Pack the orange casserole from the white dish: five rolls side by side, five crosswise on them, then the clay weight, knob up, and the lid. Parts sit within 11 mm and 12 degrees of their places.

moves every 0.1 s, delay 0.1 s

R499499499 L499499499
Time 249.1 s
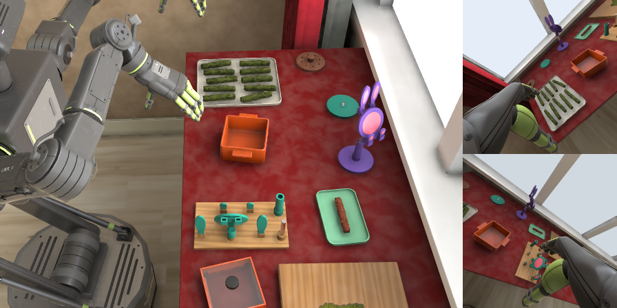C549 R466703463499600500599501488096t515488623i521606624m504606625r487607622l472604602e424671392 L463713574500600500401500512096t515512623i521394624m504394625r487393622l472396602e389714606

Lm500502500
Li498500500m500519499r500511501l500502501
Li496500500m500544485r500542494l502524507
Li495500500m501555462r502563467l506554496
Lm502541456r503550448l507561468
Li498500500m502517469r502523457l505538455
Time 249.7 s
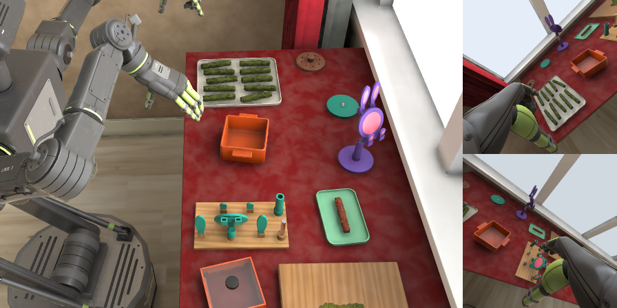C549 R466703463499600500599501488096t515488623i521606624m504606625r487607622l472604602e424671392 L463713574500600500401500512073t515512623i516396624m505453591r489457590l477451597e389714606

Ll501511465
Lm500501494l500500486
Lt500499500i500501500m500500496r500499495l500499494
L502502500500504499500t500488501i500511501
L505509502499509497500t500486501i500512501
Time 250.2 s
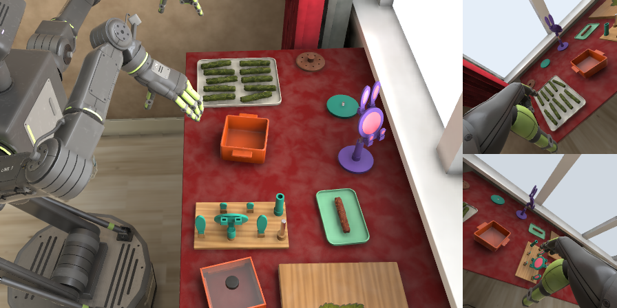C549 R466703463499600500599501488096t515488623i521606624m504606625r487607622l472604602e424671392 L463714574500600500401500514066t515509624i516399625m506456575r490460567l478461561e389714606

L509517504498515496500t500485501i500515501
L512523506497521495500t500487500i500514500
L513527507496525494500t500487500i500513500
L513530507496526492500t500487500i500512500
L513529507496525492500t500489500i500512500
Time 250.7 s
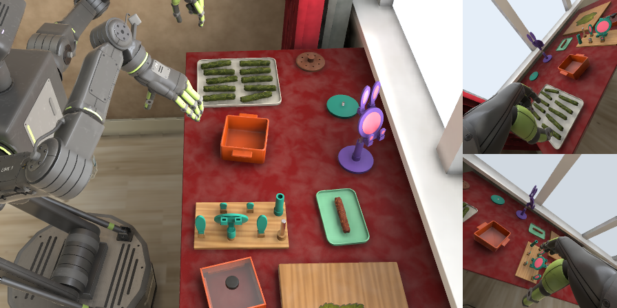C549 R466703463499600500599501488096t515488623i521606624m504606625r487607622l472604602e424671392 L470728578509599492415512551033t515486624i516421625m506456575r490460566l478461560e389728605

L512528507496524493500t500491500i500512500
L510526507496522494500t500491500i500505500
L509524506496520495500t500496500i500504500
L509522505497518497500t500497500i499502500e505485502
L508520505499516498500t500498499i500503499l501500499e509484501
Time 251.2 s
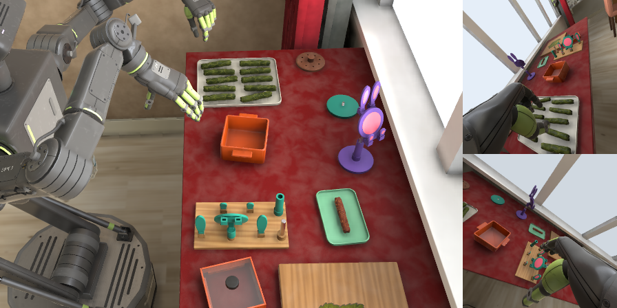C549 R466703463499600500599501488096t515488623i521606624m504606625r487607622l472604602e424671392 L476743581512597479443524579016t515476625i515432625m506456575r490460566l478461560e391728604

L507519505500514498500t500498500i500501500
L507518504500513499500t500492498i501508498m500500499r500500499
L508518503501512500500t501485496i502515496m500500497r500500497l500500497
L508516502502511501500t500501500i500498500m500501500r500501500l500500501
L507514501503510502500i499493502m500500501r500500501l500500501
